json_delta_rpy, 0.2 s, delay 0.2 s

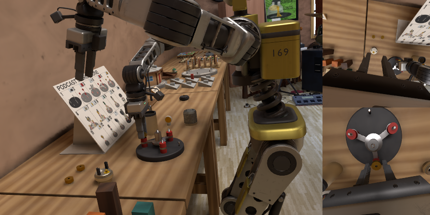R 392 111 890, 0 1 -100, -11 99 0, 35. L 446 321 1147, 34 -5 -94, -12 -99 0, 32. Base. Camera 29 1023 1256, 28 -92 -28, -96 -26 -13

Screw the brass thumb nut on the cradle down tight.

{"right": {"rotation": {"roll": 0.0, "pitch": 0.0, "yaw": 22.7}}}
